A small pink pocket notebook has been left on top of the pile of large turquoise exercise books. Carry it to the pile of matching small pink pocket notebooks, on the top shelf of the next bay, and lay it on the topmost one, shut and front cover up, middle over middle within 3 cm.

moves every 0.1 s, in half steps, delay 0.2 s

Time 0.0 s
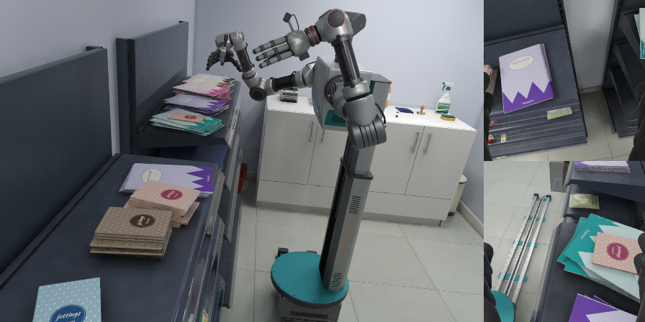C524 R490579700506536407401491490126t500425645i523574647m500574647r477574647e539619781 L524547559416553509523522595126t500576645i523426647m500426647r477426647e603586523

hold
R499502496502500499500
R498502492506502500500
R493506483512504499500
R488510472520506498500
R485516463527508499500
R483520455531508498500
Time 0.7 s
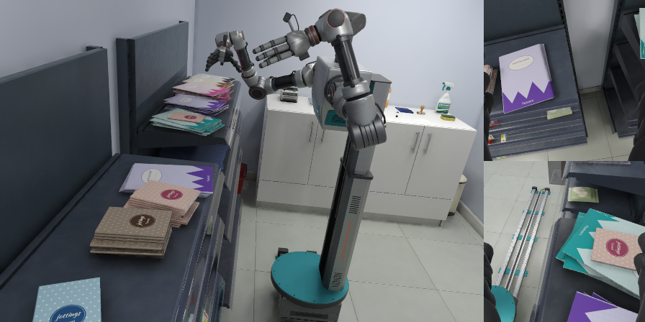C524 R488580697504545411401492491126t500425645i523574647m500574647r477574647e537616779 L524546559416553508523522595126t500576645i523426647m500426647r477426647e603586523

R482524451532510497500
R480526450535510499500
R480528452535510499500
R482530451532510497500
R482534451533510499500
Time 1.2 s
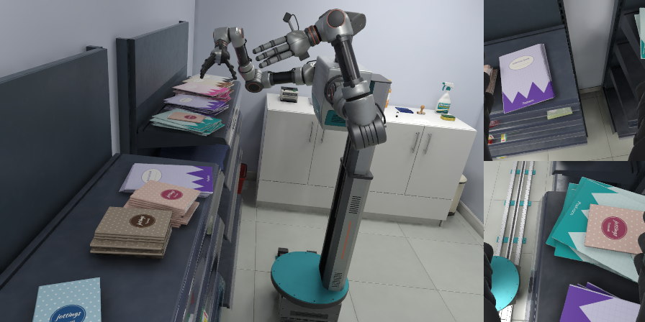C524 R483587684499570428400497498126t500425645i523574647m500574647r477574647e530604770 L524546559416553508523522595126t500576645i523426647m500426647r477426647e603586523

R483536453533510499500
R483538455535510499500
R483540455535510499500
R484542457533510499500e488448449
R484544459532510497500e494452448
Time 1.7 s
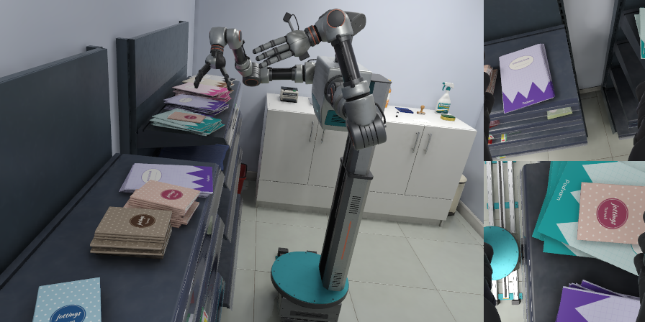C524 R478598672496589454400499506126t500425645i523574647m500574647r477574647e525594755 L524546559416553508523522595126t500576645i523426647m500426647r477426647e603586523

R486544464533510499500e496466435
R488548464533508499500e499466430
R488550466533508499500e501460431
R489548470533510499500e509462427
R494546477529508498500e511468435
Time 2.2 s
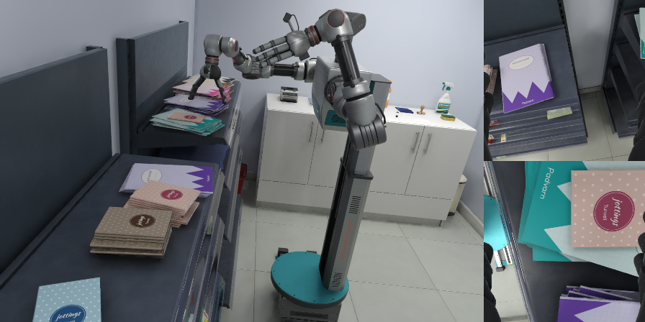C524 R475610663496598481401498513126t500425645i523574647m500574647r477574647e524584741 L524547559416553508523522595126t500576645i523426647m500426647r477426647e603587523

R495544483520506498500e511484449
R495534489513504501500e507496465
R496526495
R499518498
hold
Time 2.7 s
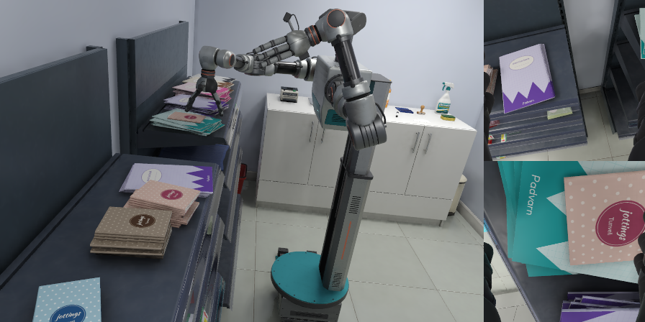C524 R473622658497600501402496518126t500425645i523574647m500574647r477574647e527578725 L524546559416553509523522595126t500576645i523426647m500426647r477426647e603586523

hold
hold
hold
R498504501
R499508502
R499510504
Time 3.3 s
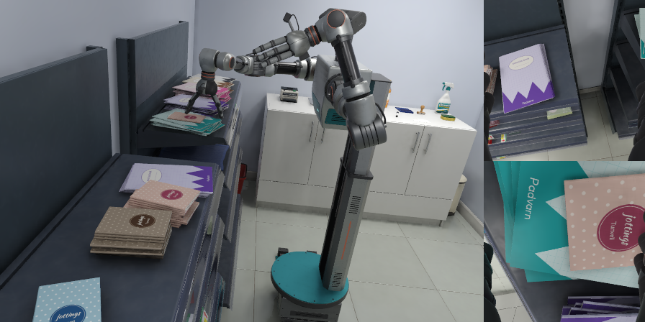C524 R473623659496600501402496518126t500425645i523574647m500574647r477574647e527579725 L524547559416553509523522595126t500576645i523426647m500426647r477426647e603586523

R499508504
R499508502
R499510502
R501510502
R500510500498500499500
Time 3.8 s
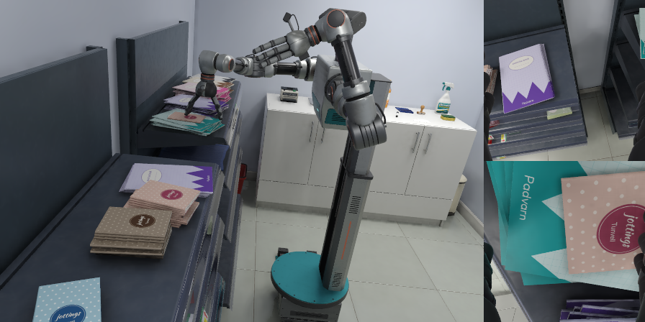C524 R472625660496600501402496518126t500425645i523574647m500574647r477574647e526581726 L524546559416553509523522595126t500576645i523426647m500426647r477426647e603586523

R498510501
R499510502
R500510500
R500510500
R500512500
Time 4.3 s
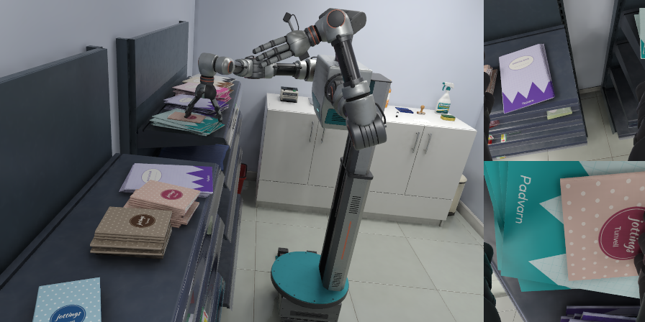C524 R472628660497600500402497518126t500425645i523574647m500574647r477574647e526582727 L524547559416553509523522595126t500576645i523426647m500426647r477426647e603586523

R500498500
R498498501
hold
hold
hold
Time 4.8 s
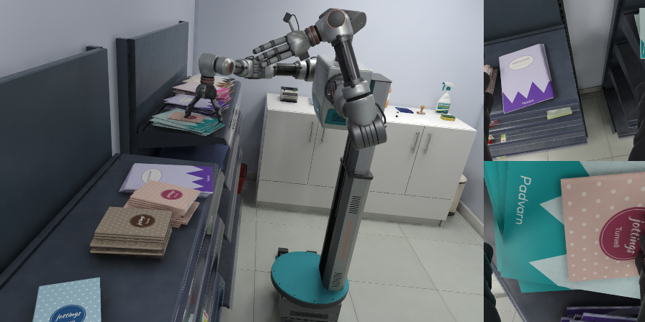C524 R472628660496600500402496518126t500425645i523575646m500575646r477575646e526583727 L524547559416553509523522595126t500576645i523426647m500426647r477426647e603586523

hold
R506502498
R512504499
R524504495m500499501r500498501
R536504494i500498501m500498501
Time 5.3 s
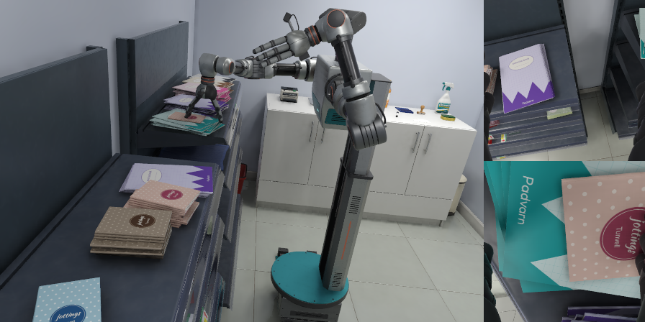C524 R473628660496600500402496518126t500425645i523575646m500575646r477575646e526583728 L524547559416553509523522595126t500576645i523426647m500426647r477426647e603586523

R545504491
R551502490m500497501
R552502492r500497501
R552502492r500497501e496494516
R553504489i500498501e497480518
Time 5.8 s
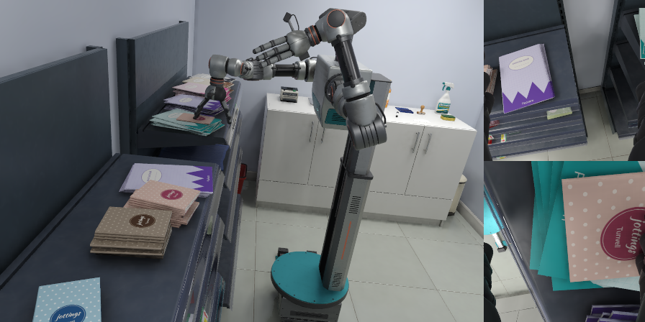C524 R484628658496600500402496519126t500424645i523575647m500575647r477575646e525586732 L524546559416553509523522595126t500576645i523426647m500426647r477426647e603586523

R553504489e497484513
R547502491m500497501e499500504
R538502494i500497501r500497501e499506502
R526504495
R516502498
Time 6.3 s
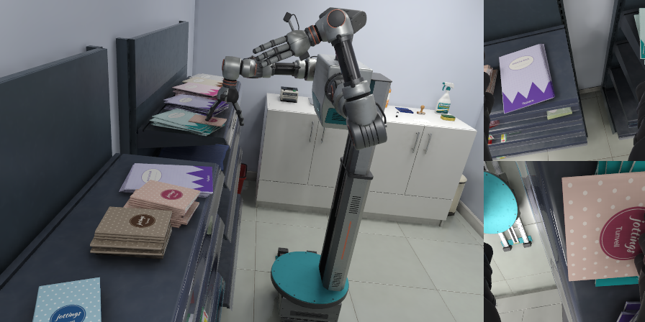C524 R498628655496600500402496519126t500424645i523574647m500574647r477574647e525584736 L524546559416553509523522595126t500576645i523426647m500426647r477426647e603586523

R508494498
R504490499
R502490499m500499500r500499501
Ri500501500m500501500r500501500
Rm500502499r500502499
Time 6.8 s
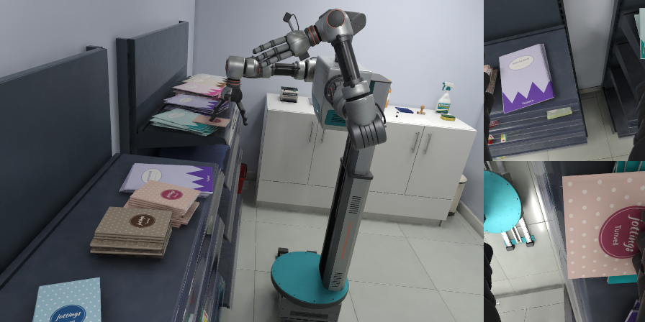C524 R500627655497600500402497518126t500424645i523572647m500572647r477572647e525583736 L524546559416553509523522595126t500576645i523426647m500426647r477426647e603586523

hold
R500500500501500502500t500503500i500498500m500498500r500498500
R502498499502500506500t500508500i500492500m500492500r500492500e498486501
R506494498503500512500t500512500i500489499m500488500r500488500e499476498
R508488498505502519500t500511499i500490499m500489499r500489499e501462502
R508486498506502529500t500509499i500490499m500490499r500490499e501462504
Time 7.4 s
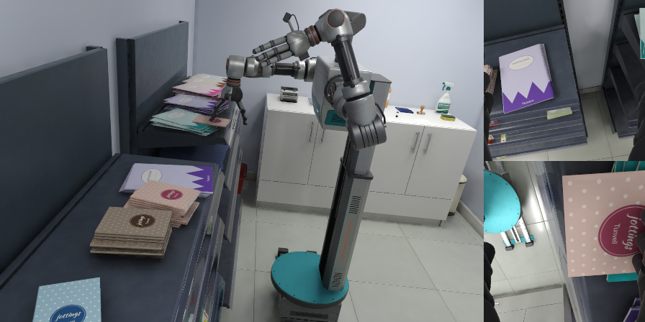C524 R500626655494600501402494518120t500430645i523568648m500568647r477568647e525581736 L524547559416553509523522595126t500576645i523426647m500426647r477426647e603587523

R506486500508500535500t500507500i500489500m500489500r500489500e502468499
R504490501508500535500t500506500i500488500m500488500r500488500
R500494500506500536500t500506500i500488500m500487500r500487500
R498496499506500538500t500507500i500488500m500488500r500488500
R500498500508500537500t500508500i500490500m500495500r500495500
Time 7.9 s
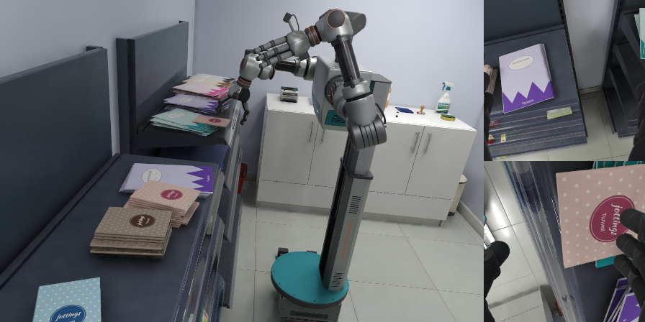C524 R501623654465594507408465518091t500442645i523551647m500550647r477550647e525573736 L524546559416553509523522595126t500576645i523426647m500426647r477426647e603586523

R500500500508502535500t500509500i500495500m500495500r500495500
R499502498506502536500t500510500i500496500r500496500
R499504498508500537500t500511500i500498500m500497500e508472471
R502506499508500537500t500505500i500495500m500496500r500496500e513454465
R502506499508500535500t500499500i500499500m500499500r500499500
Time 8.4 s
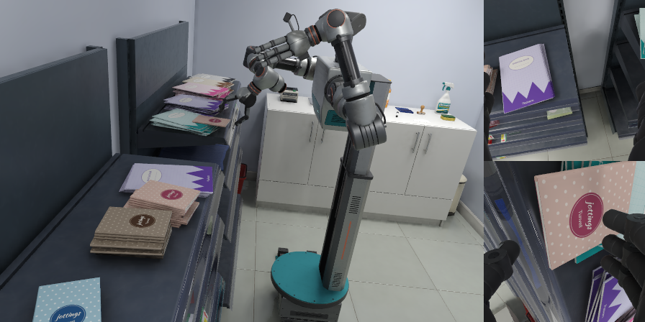C524 R500622654436575513426434515070t500453645i523540647m500541646r477540647e526568730 L524546559416553509523522595126t500576645i523426647m500426647r477426647e603586523

R506508498508500535500t500503500
R508508498508500535500t500508499i500497500m500496500r500497500
R508506498507500531500t500517497i500493499m500492499r500492499e511500459
R510506497505502526500t500501500i500501500m500501500r500501500e511500464
R512512497503502518500
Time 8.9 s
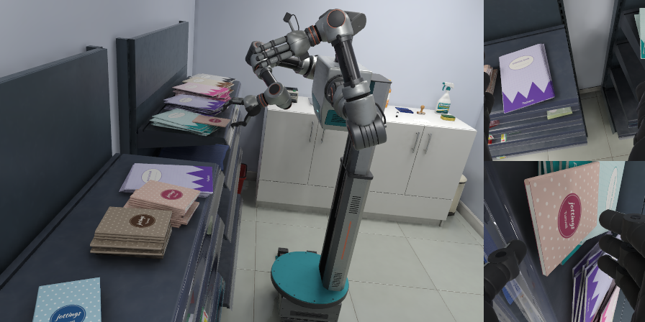C524 R501624654415549518452413509060t500460645i523537647m500537646r477537647e529565720 L524547559416553509523522595126t500576645i523426647m500426647r477426647e603586523

R512518499503500512500
R506512500
R502504499
hold
hold
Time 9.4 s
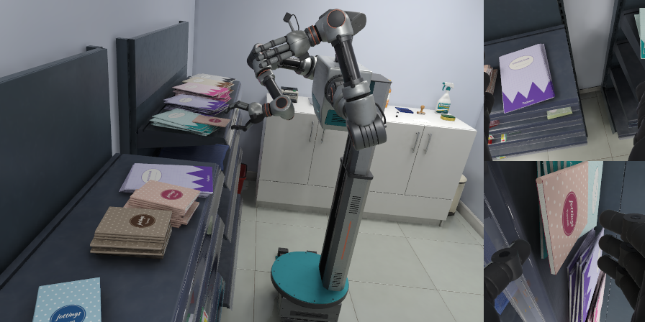C524 R503626654409537520463407507062t500460645i523538647m500539646r477539647e531567715 L524547559416553509523522595126t500576645i523426647m500426647r477426647e603586523

R498502501498500501500t500503500i500497500m500497500r500497500
R496504501t500505500i500495500m500495500r500495500
R490506503
R487506504t500505500i500495500m500495500r500495500
R483506505t500505500i500495500m500495500r500495500
R480506503t500505500i500495500m500495500r500495500
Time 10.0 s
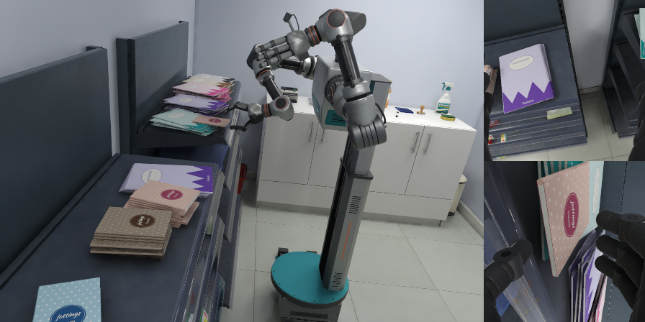C524 R502627654409537519464407508055t500463645i523535647m500535647r477535647e530567715 L524547559416553509523522595126t500576645i523426647m500426647r477426647e603586523

R480506503t500506500i500495500m500495500r500495500
R480506503t500506500i500495500m500495500r500495500
R483506505t500506500i500495500m500495500r500495500
R485506504t500506500i500495500m500495500r500495500e499496504
R490506503t500506500i500495500m500495500r500495500
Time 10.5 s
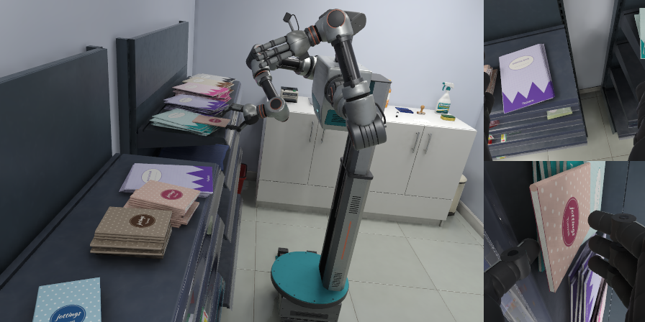C524 R496628655409537519464407508040t500470645i523527647m500528647r477528647e530568718 L524547559416553509523522595126t500576645i523426647m500426647r477426647e603586523

R496504501t500506500i500495500m500495500r500495500
Rt500506500i500495500m500495500r500495500
R500502500t500506500i500495500m500495500r500495500
R502502499t500506500i500495500m500495500r500495500
R502502499t500506500i500495500m500495500r500495500
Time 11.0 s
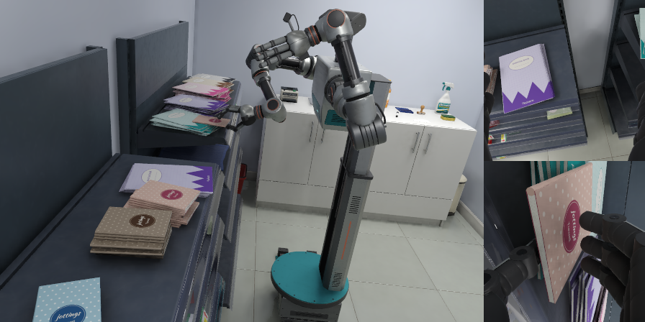C524 R495630656409537519464407508026t500477645i523521647m500522647r477521647e530568718 L524547559416553509523522595126t500576645i523426647m500426647r477426647e603586523

R502502499t500506500i500495500m500495500r500495500
R504502499t500506500i500495500m500495500r500495500
R504504499t500506500i500494500m500495500r500495500
Rt500506499i500494500m500495500r500495500
Rt500507499i500494500m500495500r500495500
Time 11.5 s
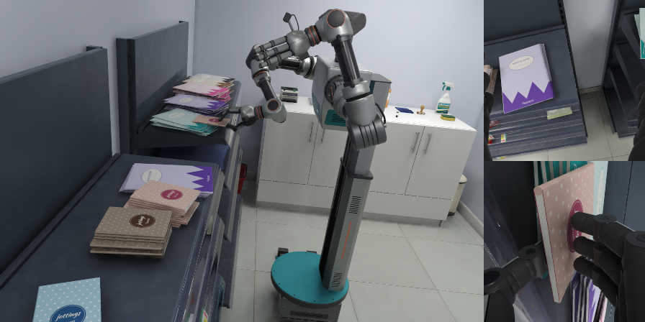C524 R495630655409537519464407508012t500485646i523514647m500514647r477514647e530568717 L524547559416553509523522595126t500576645i523426647m500426647r477426647e603586523

R500500500t500501499i500499499m500495500r500495500
Rt500505498i500497498m500498499r500498499
Rt500511495i500494497m500496498r500496498
Rt500517492i500492497m500494497r500494497
Rt500518491i500491497m500493497r500492496
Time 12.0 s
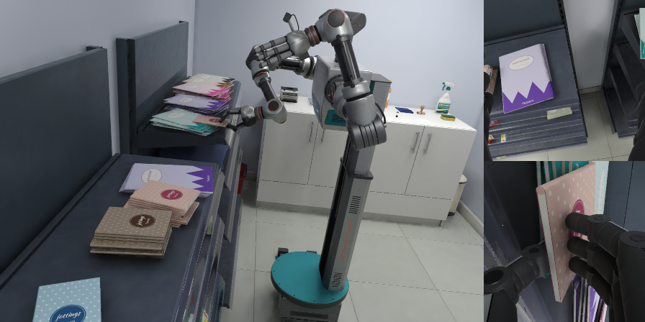C524 R496631655409537519464407508004t500488646i523510647m500510647r477510647e530569717 L524547559416553509523522595126t500576645i523426647m500426647r477426647e603586523

Rm500492497
R500492500
R500482500501500502500
R501464504501502504500t500516492
R502448508502504508500e505468503
R503434518503504512500e507454509
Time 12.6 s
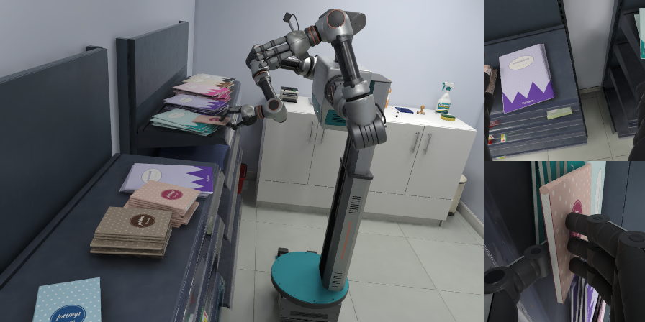C524 R496628655409536519465407508002t500490645i523510647m500510647r477510646e530567718 L524547559416553509523522595126t500576645i523426647m500426647r477426647e603586523

R504424528504506513500
R506430544504508515500t500513494i500489495m500491495r500491496
R506440559505508517500e504454530
R507454571504506515500e509440533
R509468578503504510500e513438538
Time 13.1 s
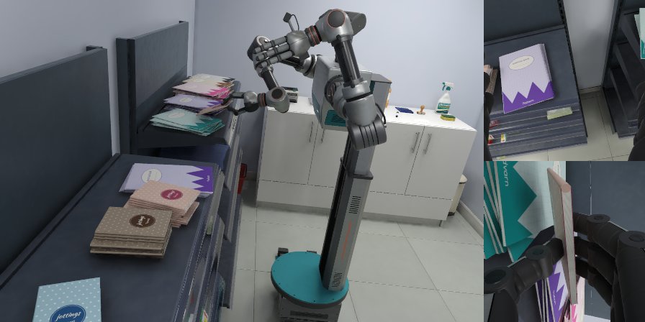C524 R497610664406524525476403506001t500492643i523510647m500510647r477510647e531555723 L524547559416553509523522595126t500576645i523426647m500426647r477426647e603587523

R511480576502502506500e510452543
R508490566e510460537
R505496546t500512495m500490496r500490496e512464521
R502500529e511474509
R501500512e507488502
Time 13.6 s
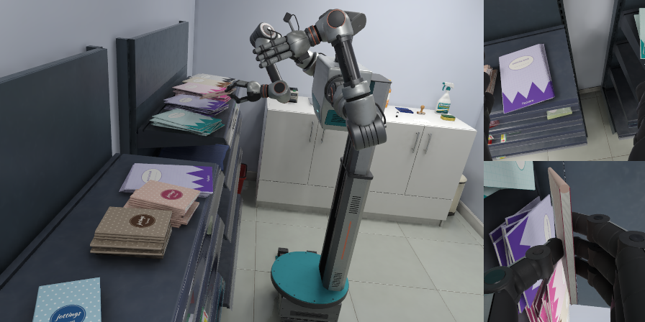C524 R499603683405517527483402505001t500492643i523510647m500510646r477510647e534541733 L524546559416553509523522595126t500576645i523426647m500426647r477426647e603587523

hold
R500500500500502500500
hold
hold
B500503500
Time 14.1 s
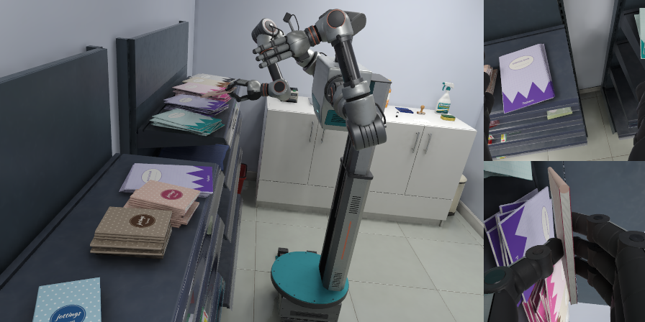C524 R499603685406518528483402505001t500492644i523510647m500510647r477510647e535540734 L524547559416553509523522595126t500576645i523426647m500426647r477426647e603586523

B500507500
Rt500511496 B500513500
B500519500
B500524500
B500529500
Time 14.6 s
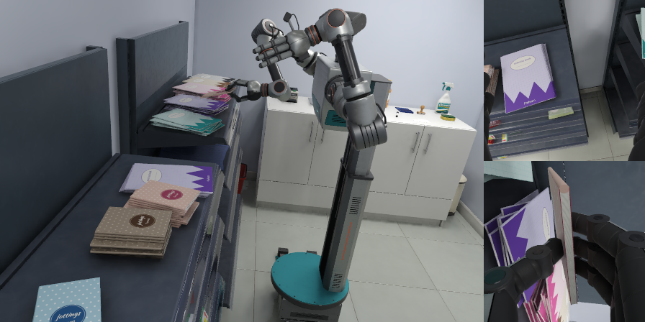C524 R499603683406518528483402505001t500492644i523510647m500510647r477510647e535540731 L524546557416553508523522595126t500576645i523426647m500426647r477426647e603586520

B500533500
B500538500
B500543501
B500547501
B501551500
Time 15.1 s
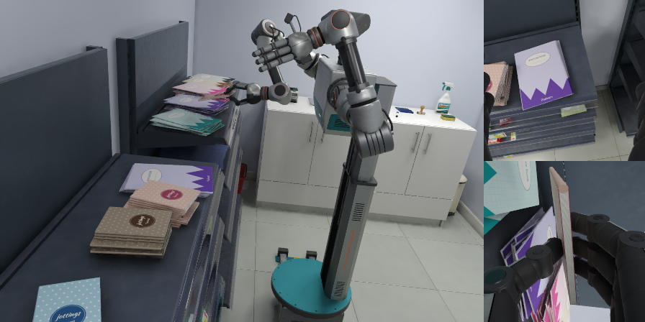C524 R498603664406518528483402505001t500492644i523510647m500510647r477510647e533540709 L523546538416553508523522595126t500576645i523426647m500426647r477426647e602586499

B501555500
B500559500
B500561501
B500564501
B500567500
